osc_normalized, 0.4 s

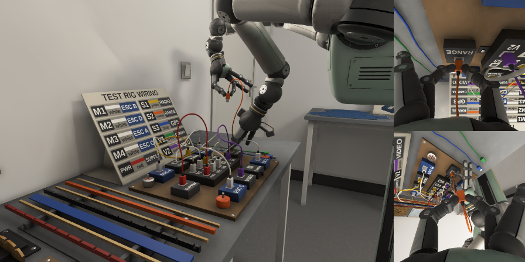R 493 -208 248, -39 37 -85, -77 -63 8, 10, tips 0 -10 143, 23 102 129, 0 18 147, -23 104 128. L 421 -98 63, 53 -2 -85, 10 99 4, 9, tips 0 12 144, 23 -93 137, 0 -14 144, -23 -93 137. Base. Camera 159 801 317, 41 -89 -21, -91 -42 0

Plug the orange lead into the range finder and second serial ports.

[0.000, 0.001, -0.002, 0.000, 0.000, 0.000, 1.00, 0.000, 0.000, 0.000, 0.000, 0.000, 0.000, 0.000, 0.000, 0.000, 0.000, 0.000, 0.000, 0.011, -0.003, -0.056, -0.018, 0.005, 0.000, 1.00, 0.000, 0.000, 0.000, 0.000, 0.020, 0.016, 0.000, 0.000, 0.000, 0.000, 0.054, 0.029, 0.000, 0.000, 0.000]
